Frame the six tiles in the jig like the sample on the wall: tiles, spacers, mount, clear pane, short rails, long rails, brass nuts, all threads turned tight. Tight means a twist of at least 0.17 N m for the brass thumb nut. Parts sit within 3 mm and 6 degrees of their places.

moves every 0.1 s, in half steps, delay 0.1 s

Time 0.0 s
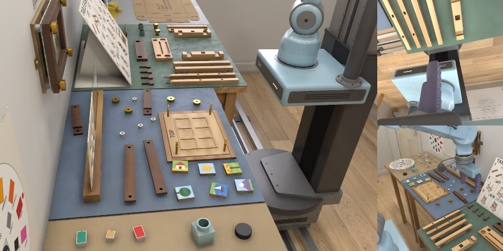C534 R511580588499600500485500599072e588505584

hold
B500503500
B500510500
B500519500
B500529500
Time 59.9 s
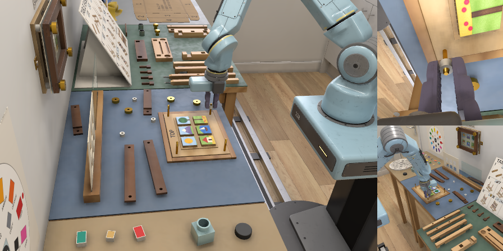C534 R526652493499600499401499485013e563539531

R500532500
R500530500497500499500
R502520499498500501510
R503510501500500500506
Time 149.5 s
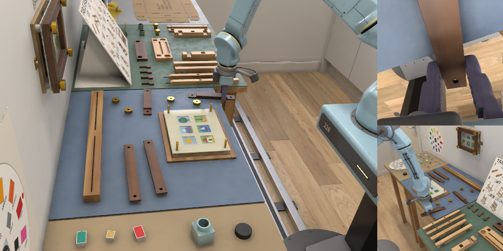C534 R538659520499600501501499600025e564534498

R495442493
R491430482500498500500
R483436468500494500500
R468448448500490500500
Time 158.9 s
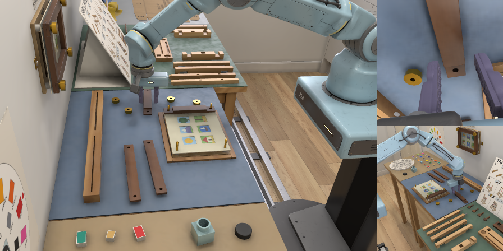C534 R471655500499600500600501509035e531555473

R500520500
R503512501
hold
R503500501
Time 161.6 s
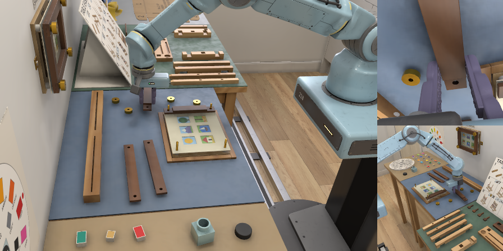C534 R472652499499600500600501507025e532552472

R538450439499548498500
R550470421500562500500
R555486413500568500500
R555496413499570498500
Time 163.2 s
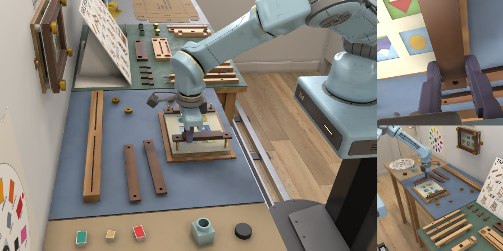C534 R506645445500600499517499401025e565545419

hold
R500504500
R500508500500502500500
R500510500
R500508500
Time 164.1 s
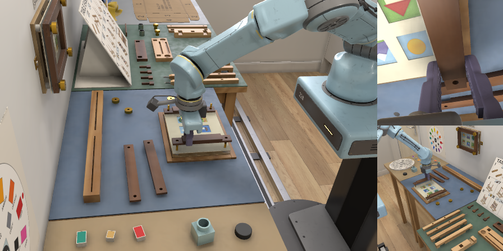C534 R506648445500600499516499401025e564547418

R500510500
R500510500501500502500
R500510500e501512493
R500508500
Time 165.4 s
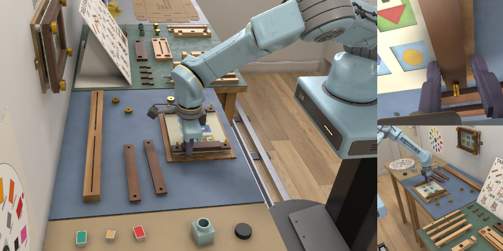C534 R506654445499600500517500401031e563552417

R499500503
hold
hold
hold
R500486500
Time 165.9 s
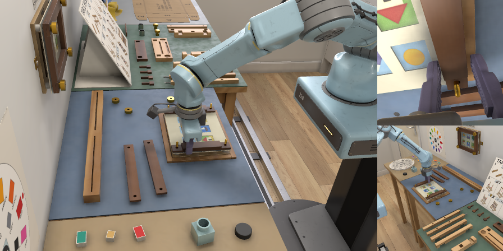C534 R506654445499600500517500401031e563552417

R499470498500498500504
R491460489500486500500
R478458477500472500500
R460472456500450500500
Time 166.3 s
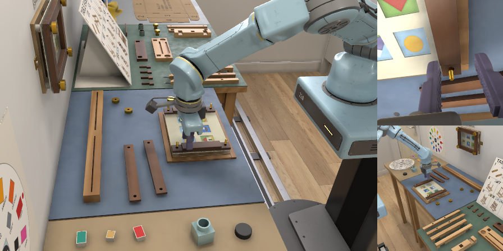C534 R505647444499600499524500403035e565548418

R447490439500430500500
R440500432500422500500
R440500432500420500500
R440500432500420500500
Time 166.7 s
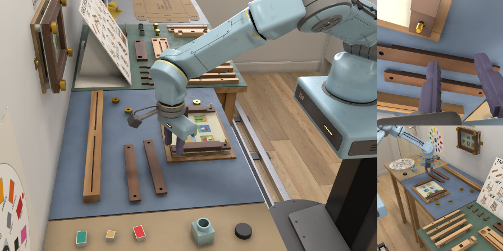C534 R493644431499600500569500428035e562548420

R441502429500420500500
R442500431498422501500
R443502433498422501500
R445512438500426500500
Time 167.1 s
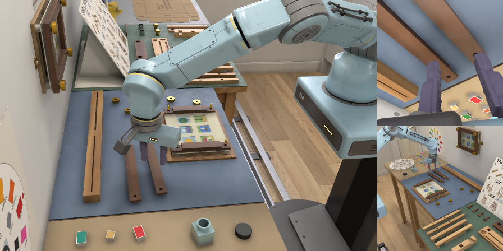C534 R480644416499600499598501480035e554556424

R452522446500438500500
R469532465498460501500
R487534484498484501500
R497520493
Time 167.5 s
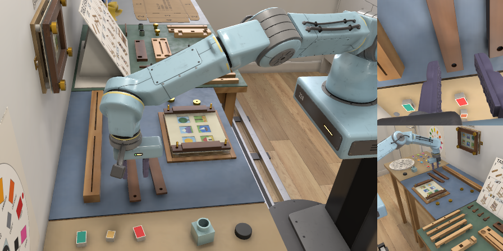C534 R472650406500600499598501519035e546570429

R499508498
hold
R500498500500500500500
hold
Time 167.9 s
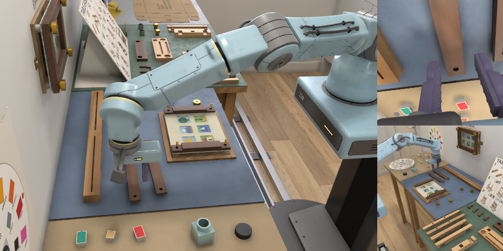C534 R471651406499600499598501519035e545573429

R500500500
R500504500
R501520502
R501534502501498502500
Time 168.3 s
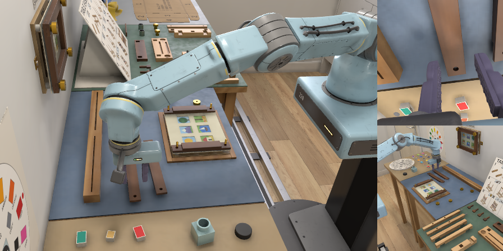C534 R471652406499600499598501520035e545573429

R500536500
R500526500500500500500
R501514502
R503504501
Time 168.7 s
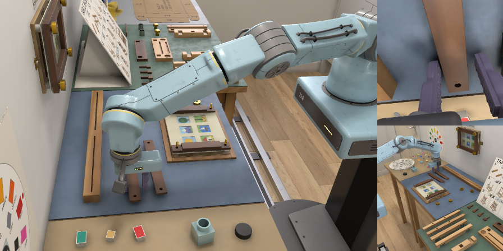C534 R471659406499600500598501520035e544578429

hold
hold
R500500500500500500484
hold
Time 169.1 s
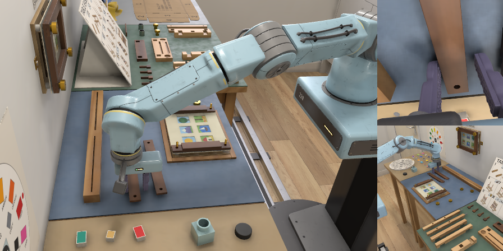C534 R472659406499600499598501520035e545578429

hold
hold
hold
hold
R501472502500500500490
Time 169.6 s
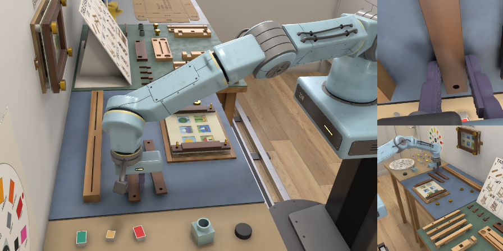C534 R472659406499600499598501520026e545578429

R505442507
R512428519
R521434535
R531452556500502500500e527416498
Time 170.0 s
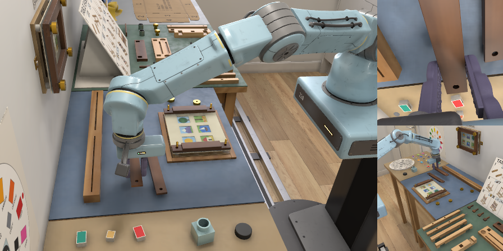C534 R474647409499600499598501520025e547568428

R541470574
R545486583501502497500
R547496584501502497500
R548500586
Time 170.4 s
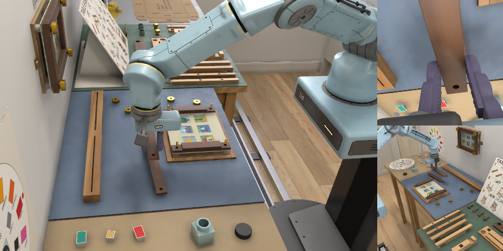C534 R483641425499600499598501519025e552550430

R547500584500504500500
R543502580
R540508572501502497500
R527518550
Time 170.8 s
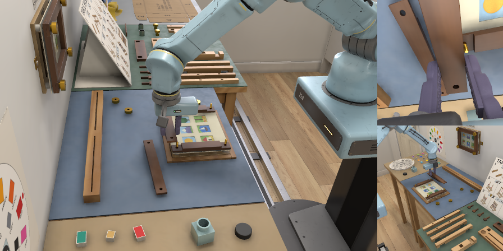C534 R493642443499600499599501517025e554538436

R510524520
R502518506
hold
hold
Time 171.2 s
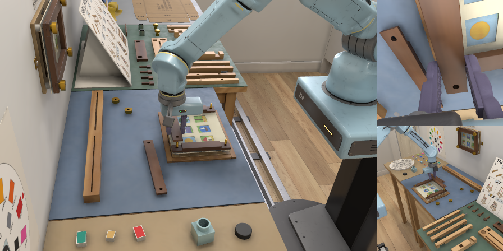C534 R495646448500600499599500517025e552538439

hold
R499502498
R499504498
R500508500
R500510500
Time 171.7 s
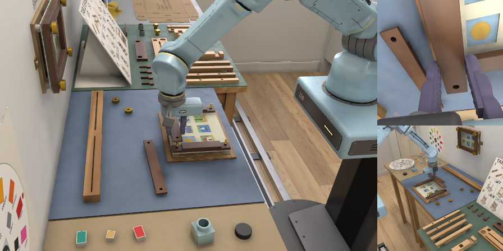C534 R495647448500600499599500517025e552538439

R500510500
R500510500
R500510500
R499510498
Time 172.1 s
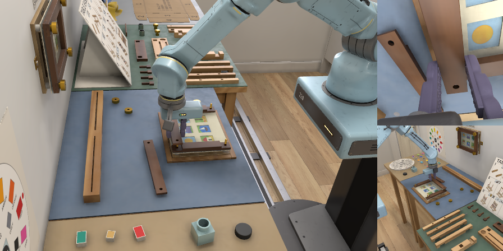C534 R495649448500600499599500517025e551539439

R497510499
R497508499
R498506501
R500506500
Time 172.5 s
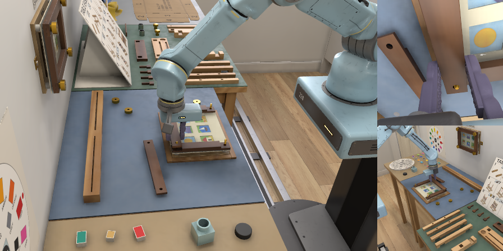C534 R495651448500600499599500516025e550541439

R500506500
R502504499
hold
R502504499
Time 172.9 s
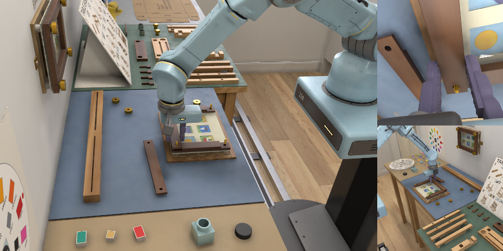C534 R495652448500600499599500517025e550542439

R500506500
hold
hold
hold
R500502500
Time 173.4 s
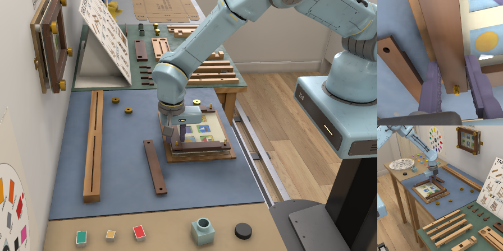C534 R495653448500600499599500517025e550542439

R501504502500500500510
R501504502500500500506
hold
hold
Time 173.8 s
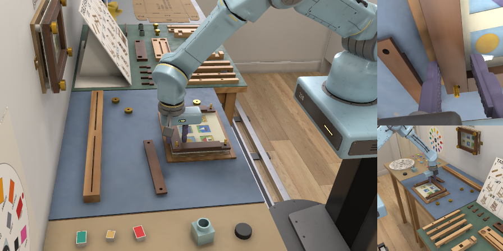C534 R495653448500600499599500517031e549542439

R500500500
R498500501
R497500499
hold
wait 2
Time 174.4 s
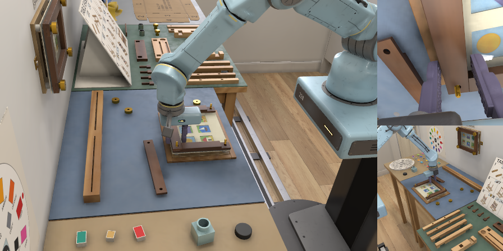C534 R495653448500600499599500517031e549543439

R500486500
R499470498500500500504
R496458484
R493460466500498500500
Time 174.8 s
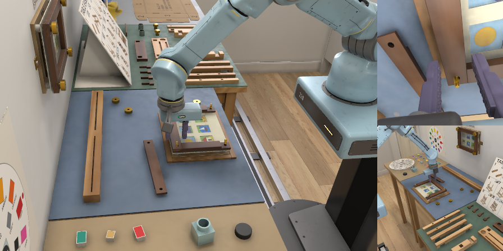C534 R495649447500600499599500516035e550541439

R483474436501496502500
R477490412501494502500
R474500398500494500500
R475502400500494500500
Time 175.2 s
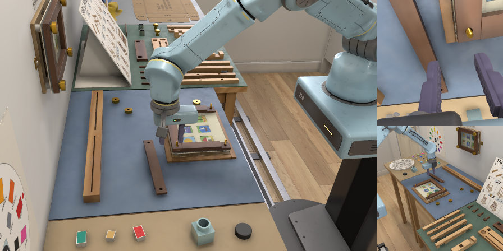C534 R491644432499600499598501520035e554541433

R477512410500494500500
R481524426
R488534453498498501500
R494536481
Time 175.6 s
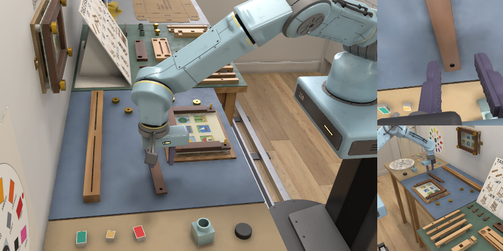C534 R486648413500600500597500523035e554552425

R499522496
hold
hold
hold
R500520500501498502500
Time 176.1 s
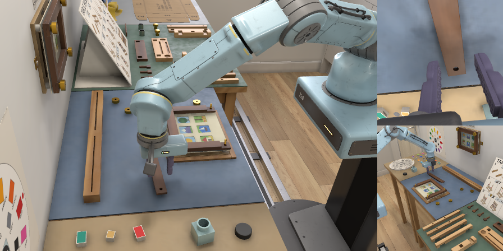C534 R486651412499600499597501523035e553556424

R500536500
R500536500
R501526502
R503514501
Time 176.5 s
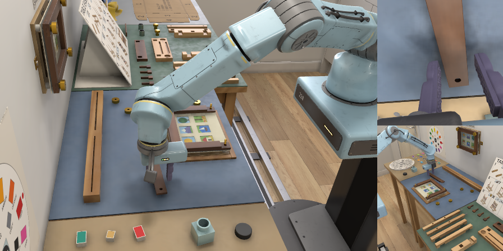C534 R485657412499600499597502524035e552560424

R504504500
hold
hold
hold
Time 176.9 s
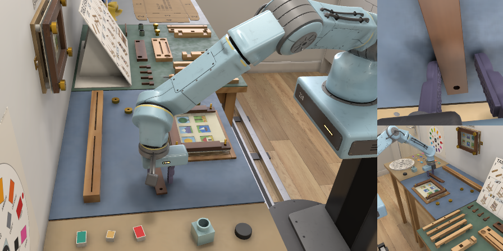C534 R486659412499600499597502524035e552561424

R500500500502500499484
hold
hold
hold
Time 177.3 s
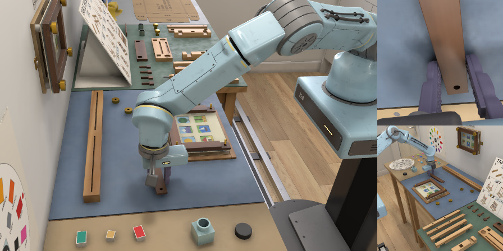C534 R486659412499600500597501524026e552561423

hold
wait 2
R500500500500500500490
hold
hold
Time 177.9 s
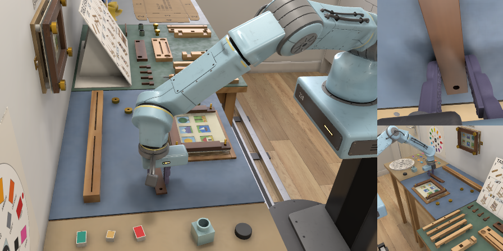C534 R486659412499600500597501524025e552561423

hold
hold
R501466502
R507434508
R524422523500502500500
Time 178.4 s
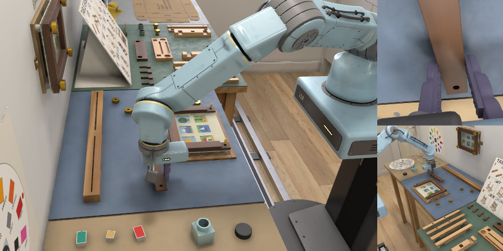C534 R486654413499600500597501524025e553559424

R541434542
R558456558499504498500
R572478572
R579494578500504500500
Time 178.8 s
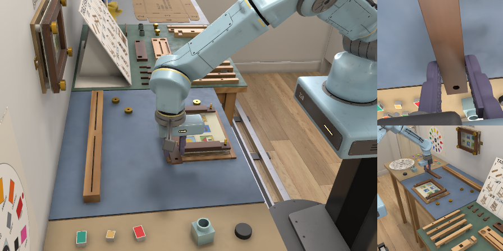C534 R497642423499600499598501522025e559542427

R579498578502506499500e524444523
R579500578e518450527
R579502578502504499500e511452539
R576502577500506500500e505456545
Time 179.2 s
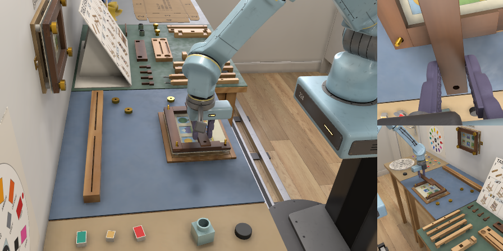C534 R514642440499600500598501519025e564528433

R572504570
R550516549501502497500
R522528523501502497500
R507522506
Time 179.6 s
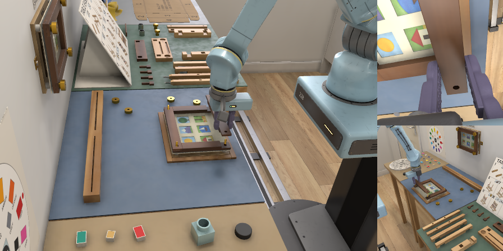C534 R527645453499600500599501516025e564521443

hold
hold
hold
hold
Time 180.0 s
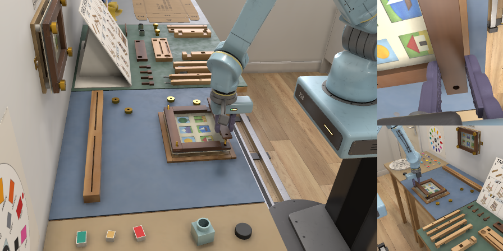C534 R528646453500600500599501516025e562522443

hold
R500502500
R500506500
R500510500
R500510500
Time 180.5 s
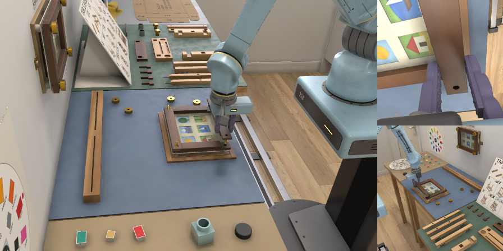C534 R528647453499600500599501516025e561523443

R500510500
R499510498
R499510498
R502510499
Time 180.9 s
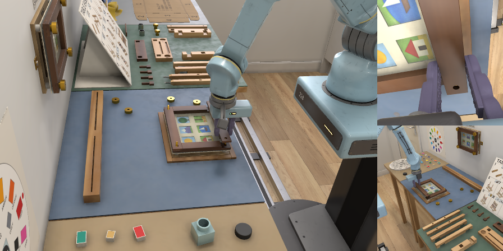C534 R527650453499600500599501516025e560524444

R503508501
R501508502
R501506502
R500506500
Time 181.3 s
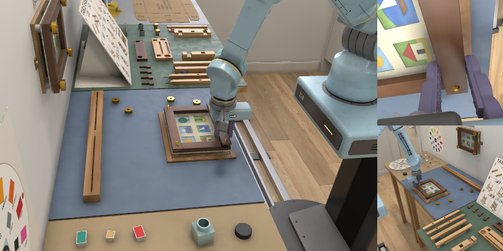C534 R528652453499600500599501516025e558526444

R500504500
R497502499
R497502499
R500504500
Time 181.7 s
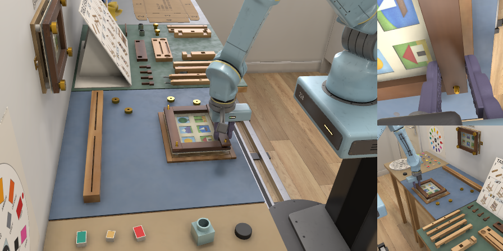C534 R527652453499600500599501516025e558526444

R500504500
R500502500
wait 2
R500502500
R500504500500500500510
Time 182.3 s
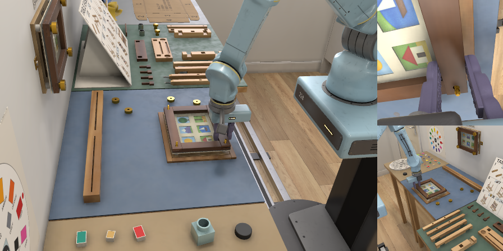C534 R527653453499600500599501516025e557527444

R500504500500500500506
hold
hold
hold
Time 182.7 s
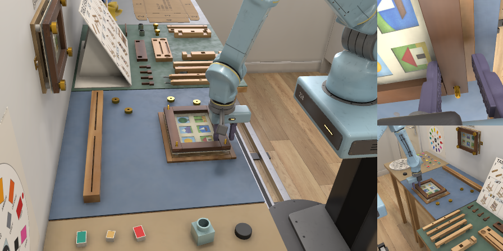C534 R527654453499600500599501516031e556527445

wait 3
R500486500
R498470501500498500503
R494460511500492500500
R484460526500480500500
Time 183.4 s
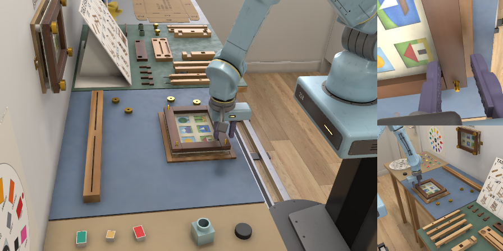C534 R527651453499600500599501517033e559525444

R468474550500460500500
R456490572500442500500
R449498583500434500500
R449498583500432500500
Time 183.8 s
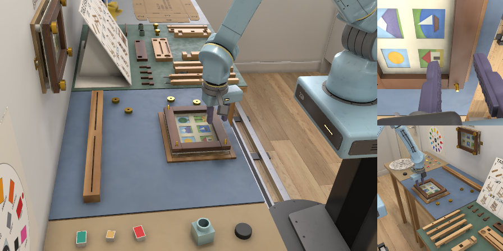C534 R521645463499600500590501544034e557521453

R449500581500434500500
R449500583500434500500
R449500583500432500500
R449500581500432500500
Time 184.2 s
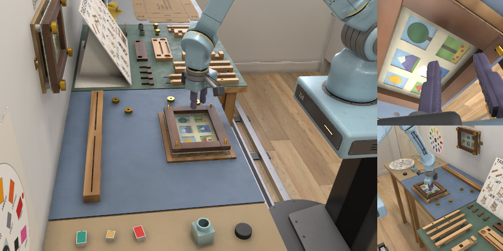C534 R510645482499600500557500582034e549523472

R448502584500432500500
R451502582498434501500
R458512571498442501500
R465522557501454502500
